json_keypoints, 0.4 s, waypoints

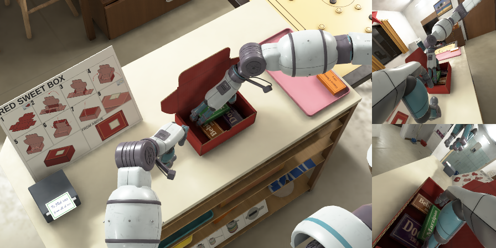R 726 27 56, 18 0 -98, -2 100 0, 119, tips 21 -15 151, 30 129 154, 6 131 154. L 606 260 190, 1 -20 -98, -50 85 -18, 16, tips 24 -33 133, 26 -84 136, 9 -54 93. Base. Camera -32 662 1627, 42 -29 -86, -55 -84 1
{"right": {"points": [704.8, 26.7, 174.3, 727.9, -42.3, 56.2, 725.0, 96.7, 56.3], "thumb": [21.2, -14.9, 151.4], "index": [29.7, 128.8, 153.9], "middle": [5.6, 131.2, 154.1]}, "left": {"points": [605.0, 283.9, 307.9, 597.3, 275.4, 187.1, 615.1, 245.2, 193.4], "thumb": [24.0, -33.1, 133.2], "index": [25.6, -84.2, 135.6], "middle": [8.6, -54.0, 92.7]}, "base": [0.0, 0.0, 0.000]}

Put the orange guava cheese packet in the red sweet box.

{"right": {"points": [679.0, 4.4, 236.1, 692.8, -66.1, 117.6, 701.2, 72.6, 117.5], "thumb": [21.6, -14.7, 151.3], "index": [29.6, 131.9, 151.8], "middle": [5.7, 130.7, 154.4]}, "left": {"points": [604.9, 284.0, 308.1, 597.1, 275.9, 187.2, 615.3, 245.0, 193.6], "thumb": [23.9, -33.0, 133.2], "index": [25.6, -83.8, 134.8], "middle": [8.6, -54.0, 92.1]}, "base": [0.1, 0.0, 0.000]}
